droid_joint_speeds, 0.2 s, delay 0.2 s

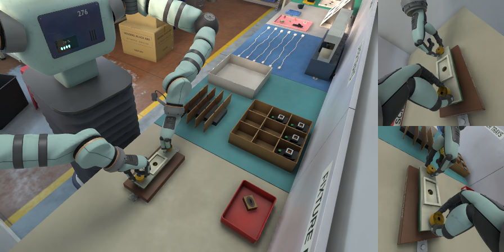R joints 67 57 -81 103 81 -40 18, 475 -112 66, -1 -1 -100, 53 85 -1, 10, tips 9 24 104, 13 57 105, 6 36 59. L joints 71 45 -82 104 70 -47 37, 454 26 65, -1 1 -100, -51 86 1, 8, tips 17 -26 104, 12 -58 105, 6 -37 56. Torso joints 276. Base. Camera 817 -309 657, -45 55 -71, 75 66 3

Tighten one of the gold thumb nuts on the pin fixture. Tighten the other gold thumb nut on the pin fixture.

[-0.19, -0.19, 0.20, 0.17, -0.44, -0.94, 1.53, 1.00, 0.000, 0.000, 0.000, 0.000, 0.000, 0.000, -0.001, 0.000, -0.008, -0.14, -0.19, 0.30, -0.46, 1.14, -0.65, -1.65, 1.00, -0.013, 0.002, 0.003, 0.000, 0.000, 0.000, 0.000, 0.000, 0.000, 0.000, 0.000, 0.000, 0.00]
